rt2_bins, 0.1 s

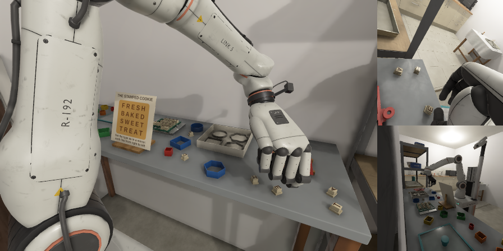R 422 -277 869, -1 0 -100, -73 -68 0, 8, tips 24 45 155, 25 88 156, 9 62 105, -14 57 94, -30 56 84. Base. Camera -25 -268 1189, 81 44 -39, 47 -88 -2

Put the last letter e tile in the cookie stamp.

0 128 127 122 128 128 127 240 128 128 128 128 128 128 128 128 128 128 128 128 128 128 128 128 128 128
